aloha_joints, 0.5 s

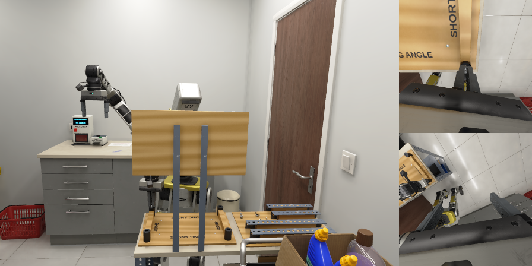R joints -6 140 31 75 -42 115 -166, 344 -360 478, 0 0 -100, 0 -100 0, 110. L joints 98 4 -107 94 -83 73 91, 377 -51 66, 0 0 -100, 6 -100 0, 6. Torso joints 433. Base. Camera 1503 411 631, -96 -20 -17, -21 98 3
[1.712, 0.069, -1.871, 1.640, -1.446, 1.275, 1.587, 0.06, -0.113, 2.440, 0.544, 1.305, -0.735, 2.011, -2.905, 1.00, 0.433, 0.000, 0.000, 0.000]

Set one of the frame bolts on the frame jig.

[1.703, 0.067, -1.879, 1.638, -1.456, 1.266, 1.589, 0.18, -0.113, 2.441, 0.544, 1.305, -0.735, 2.011, -2.905, 1.00, 0.433, 0.000, 0.000, 0.000]
